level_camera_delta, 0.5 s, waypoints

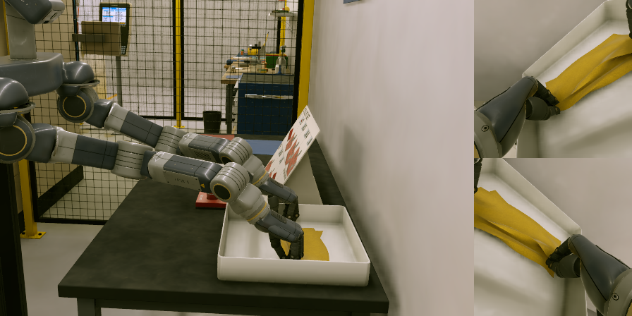R 128 534 1022, 10 99 -1, 99 -11 -5, 0, tips 14 47 123, 22 50 125, 5 47 125, -13 47 122, -28 49 109. L 140 532 1224, 11 99 -1, -99 11 4, 0, tips 14 -38 126, 21 -51 126, 3 -52 126, -12 -47 122, -28 -49 109. Base. Camera 554, 1 27 96, 100 -2 0

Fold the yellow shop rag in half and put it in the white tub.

R501487500501499498501t501490501i500510501m499508500r499513500l500511500 L500503501500500500500t506455475i498524488m502512494r500501500l500500500 B500500500
